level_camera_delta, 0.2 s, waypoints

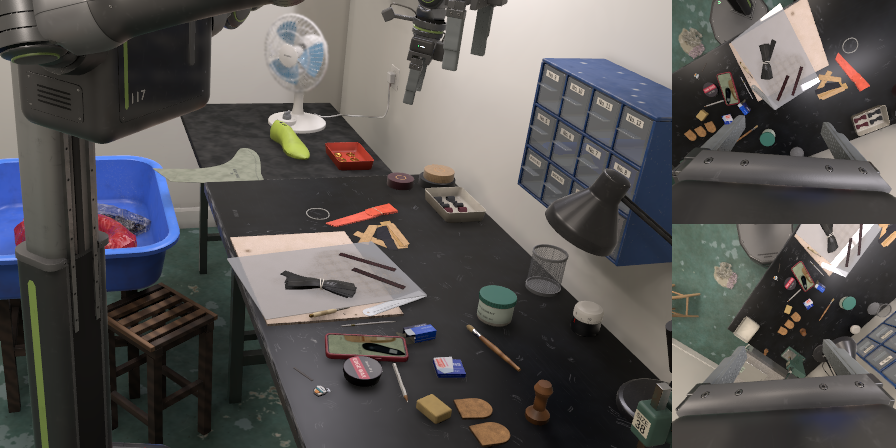R 212 271 1163, 0 100 0, 47 0 88, 110. L 203 470 1642, -11 99 0, 23 3 97, 110. Camera 928, 4 43 90, 100 -9 0

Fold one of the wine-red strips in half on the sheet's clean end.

R499500500 L493564530503481506500
